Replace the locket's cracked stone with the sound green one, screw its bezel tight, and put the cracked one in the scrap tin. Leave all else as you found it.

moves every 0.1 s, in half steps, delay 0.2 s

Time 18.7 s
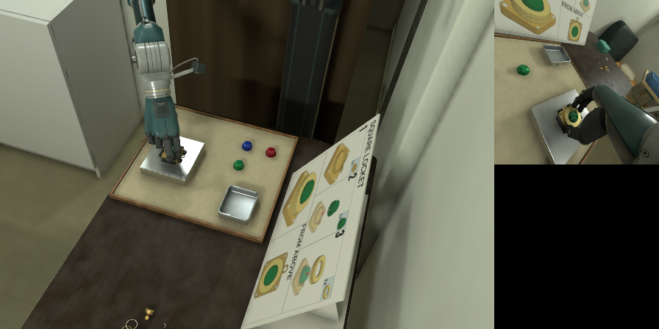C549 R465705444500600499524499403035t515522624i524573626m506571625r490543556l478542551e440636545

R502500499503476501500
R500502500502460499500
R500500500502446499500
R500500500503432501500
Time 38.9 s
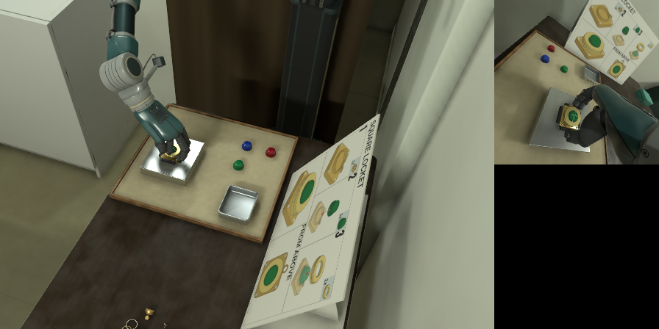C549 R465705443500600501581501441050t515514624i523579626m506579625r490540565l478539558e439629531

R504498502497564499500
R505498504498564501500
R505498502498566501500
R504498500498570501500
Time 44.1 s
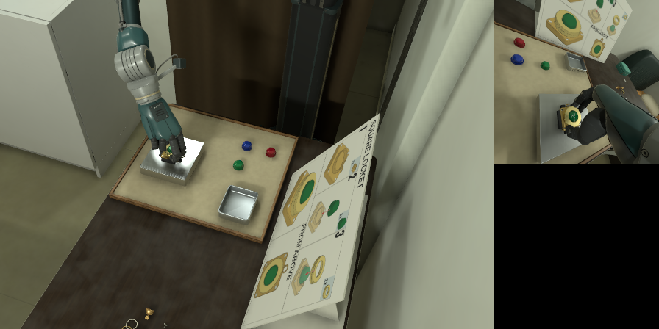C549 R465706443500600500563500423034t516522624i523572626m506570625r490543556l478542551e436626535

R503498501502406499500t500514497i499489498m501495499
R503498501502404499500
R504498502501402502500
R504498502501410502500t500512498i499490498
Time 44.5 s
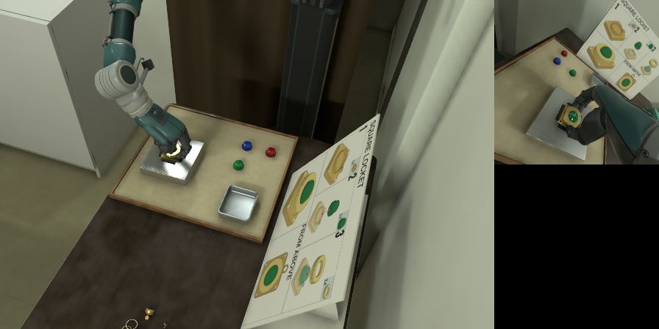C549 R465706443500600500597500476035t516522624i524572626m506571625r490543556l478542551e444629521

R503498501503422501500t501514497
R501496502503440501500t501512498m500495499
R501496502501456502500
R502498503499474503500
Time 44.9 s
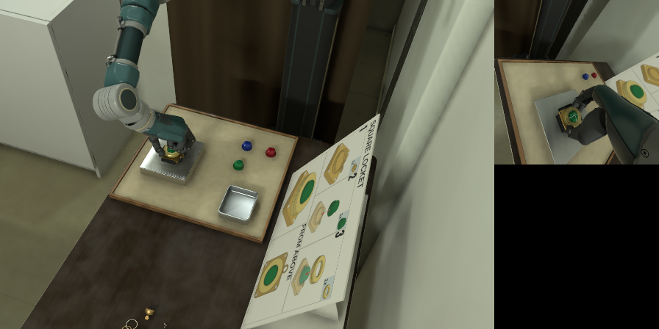C549 R466706443501600500592499540035t515522624i524572626m506571625r490543556l478542551e457627503

Rt501513497m500494498
R501498502
Rt502514497
R501498502500500500500
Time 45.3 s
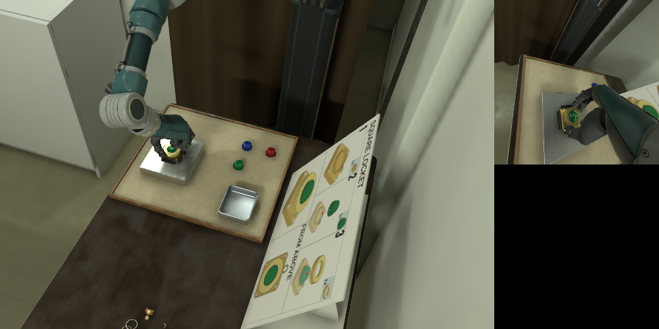C549 R466705443500600500581500559035t514521624i524572626m506571625r490543556l478542551e462626498

Rt501506499i499495499m500497499
R501498502500498500500t500499500i500501500m500500501
Rm500501500
R503498501499498503500t500498500i500501500m500501500
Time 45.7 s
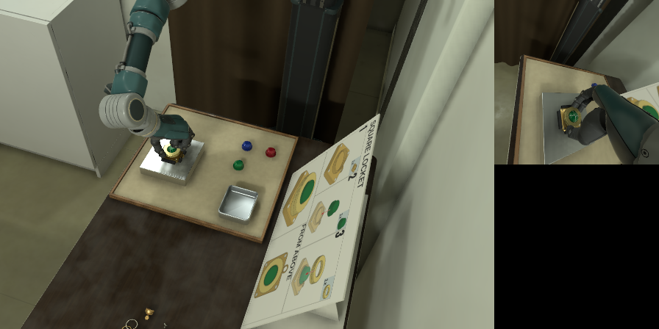C549 R466705443501600500580499559035t515521624i524572626m506571625r490543556l478542551e462626497

R503498501499508503500t500498500i500502500m500502499
R502498503500522500500t500497500i500503500m500503500e482496513
R502498503500540500500t500495500i500506500m500507500r500498503l500499501
R503496501498560501500i500504500r500498506l501498505
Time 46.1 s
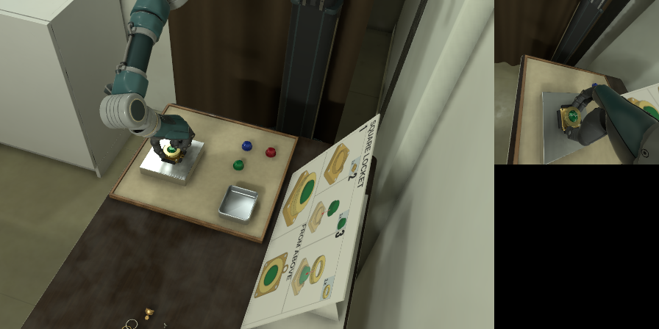C549 R465705443500600500581500559040t514519624i524575626m506574625r490543556l478542551e462626498

R504498502498580501500t501497500m500503500r500499505l500498504
R502498503498594501500r500500503l501499506
R501496502497604499500r500500502e436510603
R501496502497608499500r500500502l501499503
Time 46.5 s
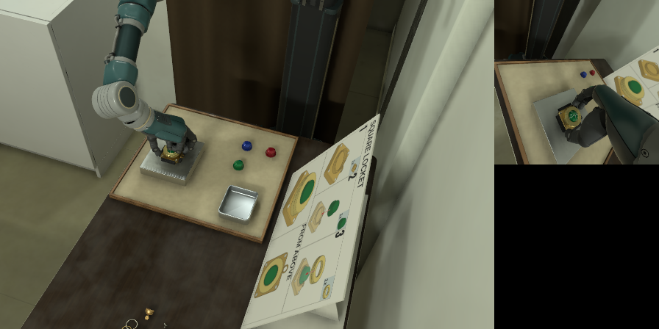C549 R465705443500600500596500529050t514515624i524580626m506580625r490541560l478540554e451627508

R501496502497600499500r500500502
R503498501497588502500r500500502l500500501e467490567
R503498501497582502500r500500502
R505498502497574499500r500500502
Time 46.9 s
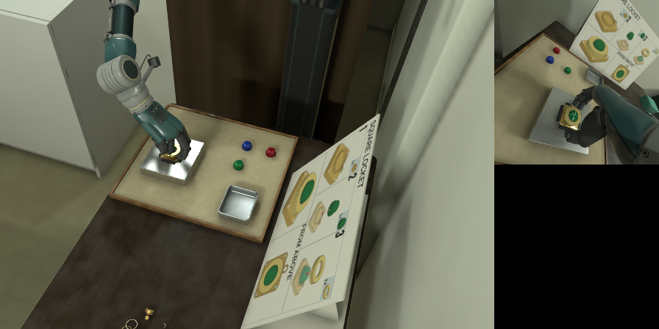C549 R465705443500600501589501455050t515514624i524580626m506580625r490541563l479539559e440628529

R506498503497566499500e496510537
R505498502498564501500
R504500502498568501500e513536532
R503498501498572501500
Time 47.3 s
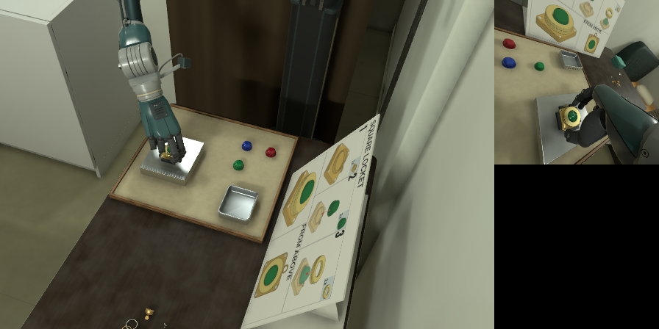C549 R465705443500600501545501411050t515514624i524580626m506580625r490540566l479539559e436626538

R503500501500574500500
R502500499498584501500
R503500501499596503500
R504500502499606503500e560564473
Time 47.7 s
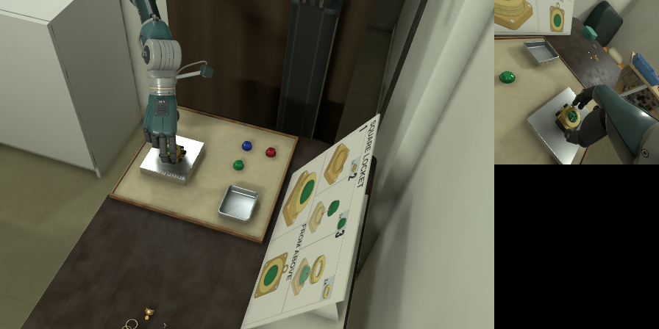C549 R465705444501600501495501400050t515514624i524580626m506580625r490540566l479539559e440635544

R504500502499608503500
R503502501499608503500
R504504502501608502500e581542431
R506502503503598501500
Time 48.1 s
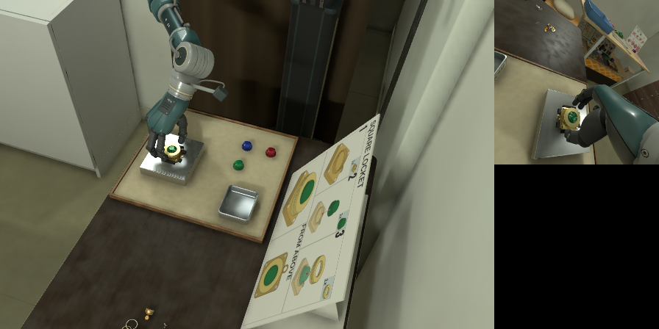C549 R465705444501600499428500430050t515514624i524580626m506580625r490540566l479539559e452648540

R506502503503584501500
R506502503503566501500
R505502504503548501500
R504500502501532502500
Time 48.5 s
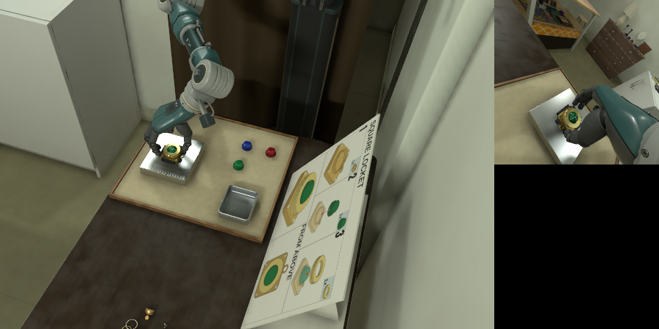C549 R465705444501600499400501494050t515514624i524580626m506580625r490540566l479539559e468655527

R503500501501520502500
hold
hold
R504500502
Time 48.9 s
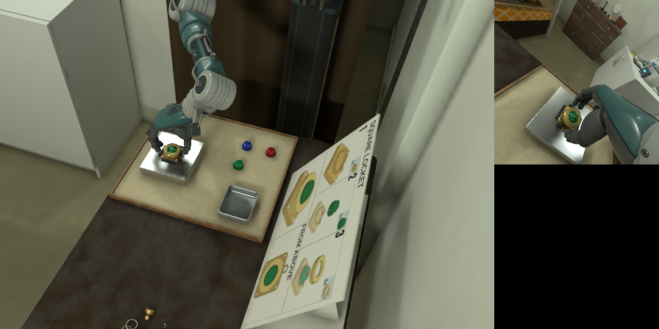C549 R465706444500600499402500520050t515514624i524580626m506580625r490540566l479539559e474656521

R504500502500500500500
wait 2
R503498501500498500500t500504500i500495500m500496500
R503498501500496500500t500505500i500494500m500495500
R503498501t500505500i500494499m500495500
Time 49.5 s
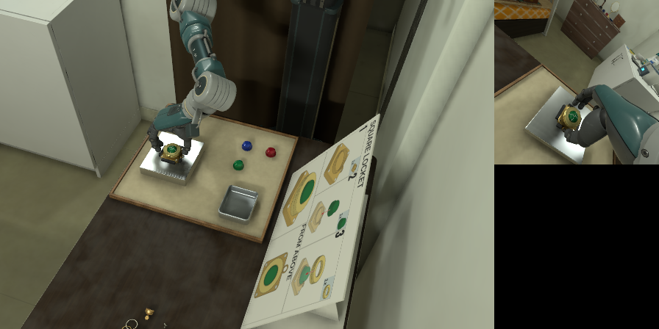C549 R465706444500600500403500522050t515514624i524580626m506580625r490540566l479539559e474656521

Rt500504500i500494499m500495500
Rt500504500m500495500
Rt500499500i499500500m500499500
Rt500505499i499498500m500499499
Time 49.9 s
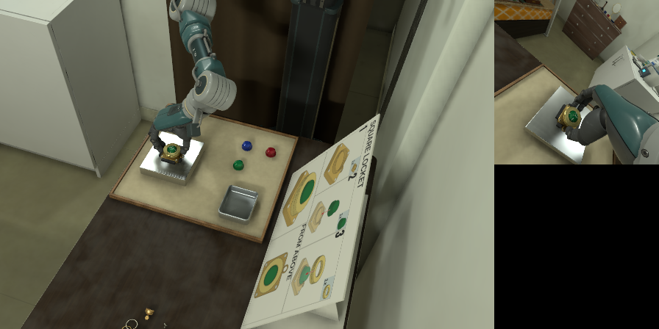C549 R465706444500600500402500521039t515519624i524573625m506574625r490540566l479539559e474656521

R503498501500498500500t501510498i499495499m500497498r500500497l500500497
R503498501500488500500t501514498i499493499m500494498
R503498501500474500500t501508499i500495499m500497499r500500497l501500497e475496517
R501498502500454500500t500508499i500493499m500496499r500500497l501501498
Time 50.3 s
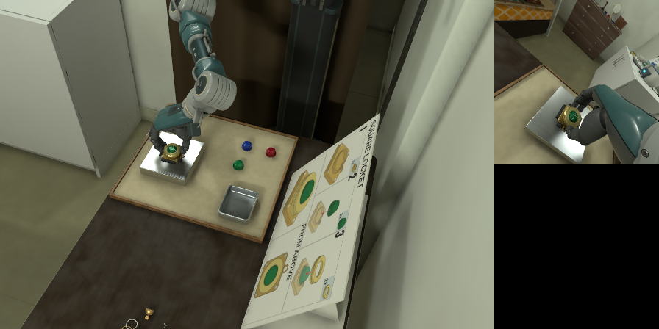C549 R465706444500600500402500519036t515521624i524573625m506571625r490540564l479539558e474656521

R500498500500436500500l501501498
R500500500500420500500t500509498r500500497l500500498
R499498498500408500500i499494499l500500498e426470560
R502498499500402500500t501510498r500501497l500500498
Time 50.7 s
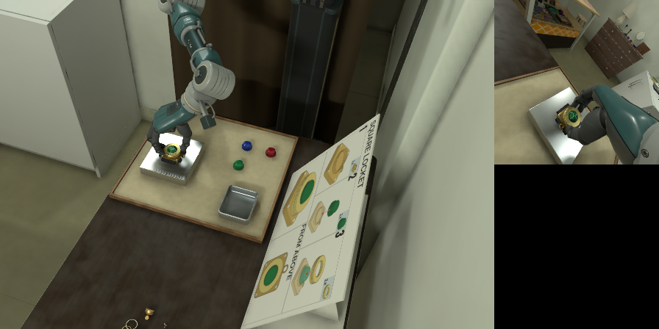C549 R465706444500600500402500481035t515521624i524572625m506571624r490540561l479540555e467655528

R502498499502400499500t501512498i499494499m500496499l500501498
R502498499501400497500t501513498i499493499m500495499r499501498
R502498499501400497500t501514497r499501498l500501499e435438532
R502498499499404498500i499492498l500501499
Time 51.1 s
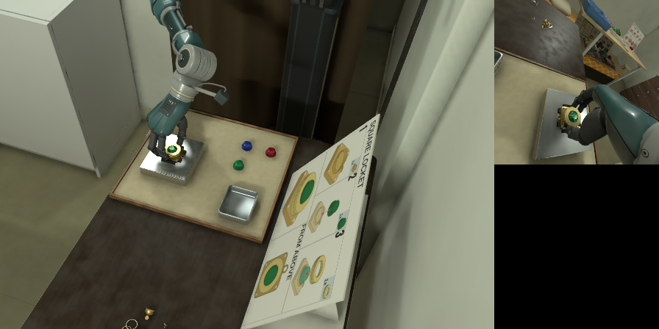C549 R465706444499600501440500420035t515521624i524572625m506570625r490541558l479541552e452648540

R503500498501408497500r500501499
R503500501501418497500t501513498r500501499
R502498499501430497500
R503498501499436498500t502512498e481454470
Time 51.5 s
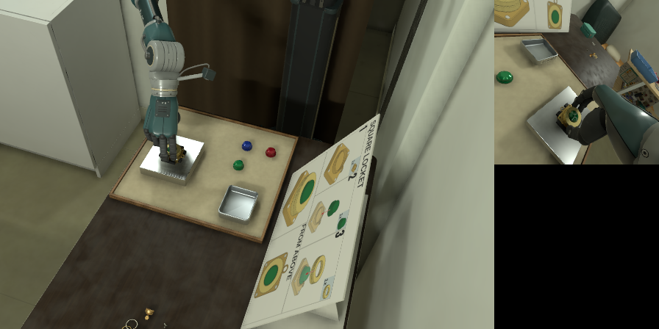C549 R465706444499600501506501400035t514521624i524572625m506570625r490542556l478542551e440635544

R500498500499436498500t502509498i499494499m500497499
R500498500502438499500
R503498501502438499500t500510498
R505498502502430499500t499511498i499492499m500496499
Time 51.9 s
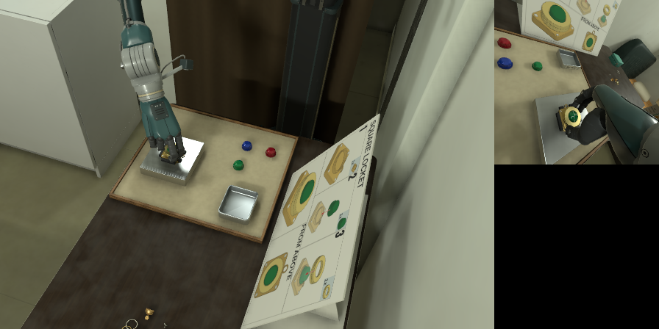C549 R465705443500600500551500414035t516521624i524572625m506570625r490543556l478542551e435626538

R505498502500416500500t499508499i500493499m500497500
R505498502500406500500
R504498500502402499500
R503498501502406499500i499494499e552492402
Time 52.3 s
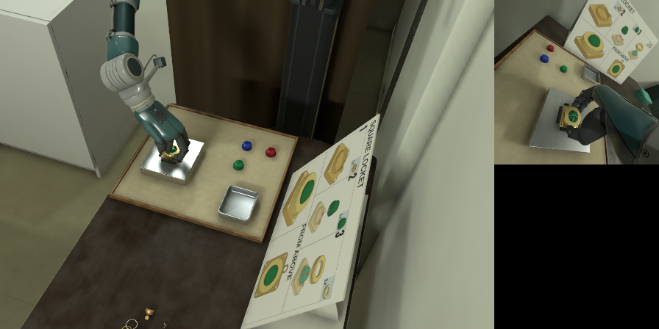C549 R465705443500600500589500454035t515521624i524572625m506571625r490543556l478542551e439628529

R504498502502416499500t502510498i499493499m500496499
R503498501501434502500t502512498
R503498501501452502500t502514497i499492498m500495498
R502498503501470502500t501511498i499493499m500496499
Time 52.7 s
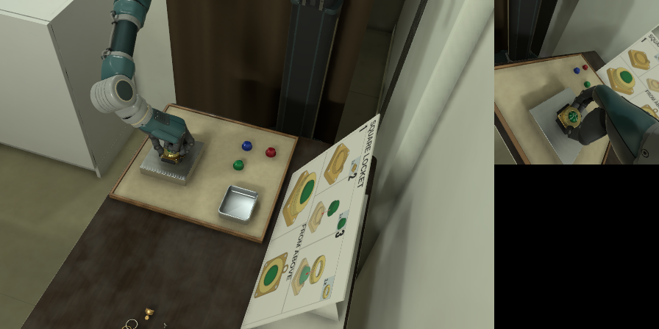C549 R466705443501600500598499518035t515521624i524572626m506570625r490543556l478542551e449627511

Rt501509499i499494499m500497499
R501498502
hold
Rt501509498
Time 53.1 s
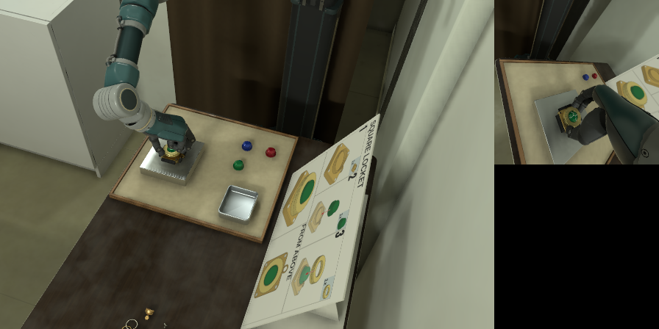C549 R466705443501600500594500535035t515521624i524572626m506570625r490543556l478542551e455626504

R503496501t501507498m501498499
R503490501i499495499
R501482502t501506499
R502474503r500500501
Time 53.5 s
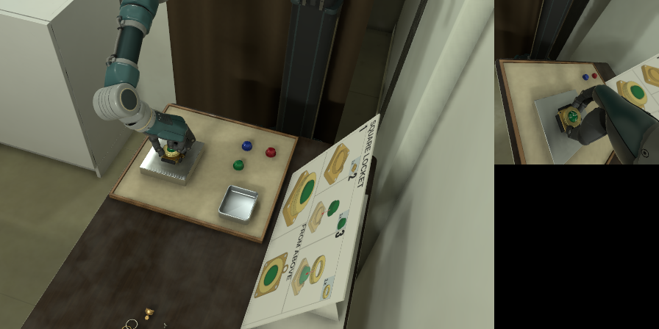C549 R466705443500600500594500535035t515521624i524572626m506571625r490543556l478542551e455626504

R504470502t501506499m500499500l500500501
R504472500i499496499r500500501
R503480501r500500501l501499501
Rt500506499
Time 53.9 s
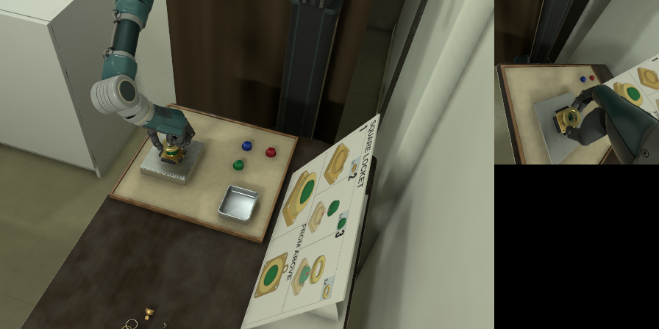C549 R465700443500600500594500535036t515520624i524572626m507571625r490542557l478542552e452625506

R504496502i500496499r500500501
Rt500505500
R503498501
R505498509500502500500l500500501
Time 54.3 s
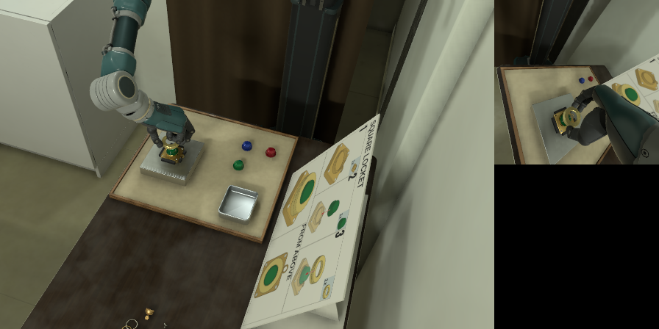C549 R466698443500600500594500535036t515521624i524572625m506571625r490542558l479541552e451624507

R513500523500508500500e478498526
R522502543500518500500
R532502565498528501500
R538502580498534501500
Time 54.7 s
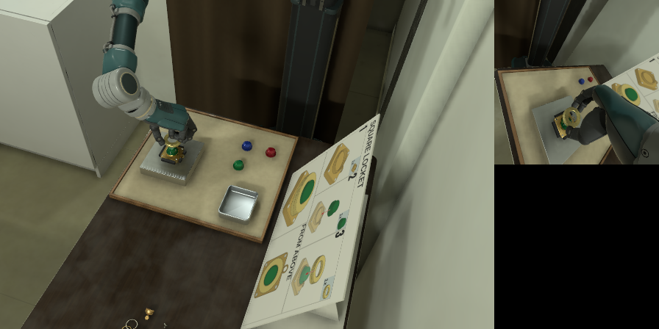C549 R467698446500600500595500531036t515520625i524572625m506571625r490542558l478541553e449624509

R541500585499536498500t501507499
R539512577499536498500t501508498i499495499m500498499r500500499l500500499e466500590
R530538557500530500500
R519558533502524499500t501506499r500501498l500501498
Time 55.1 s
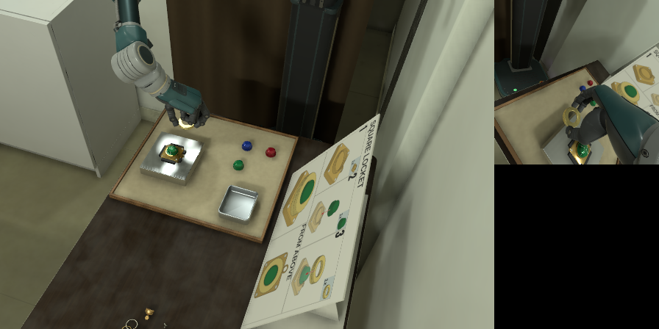C549 R474699463500600500600500507036t515520625i524572625m506571625r490542558l478541553e437625530

R508564514499516498500t501505500i500496500m500499500r500500499l501500500
R502554503500510500500r500500501
R503536501500504500500
R503518501t501505499i499496499l500500501
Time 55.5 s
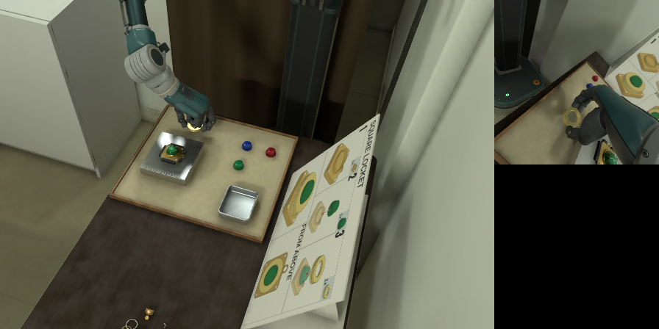C549 R477711469500600500600500491036t515520624i524572625m506571625r490543557l478541552e436628539

R502506503
hold
hold
hold
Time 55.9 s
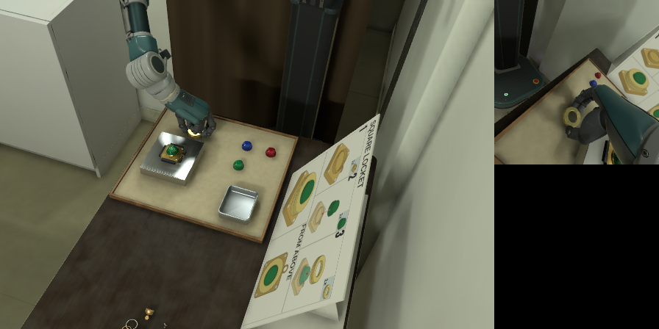C549 R477714469500600500599500490036t516520624i524572625m506571625r490543558l478541553e438631539

R503500501500498500500t500503500i500498500m500499500
R503500501500496500500t500501500i500499500m500499500
Rt500499500i500501500m500501500
Rt500498500i500502500m500502500
Rt500498500i500503500m500503500
R503498501t500497500i500503500m500504500
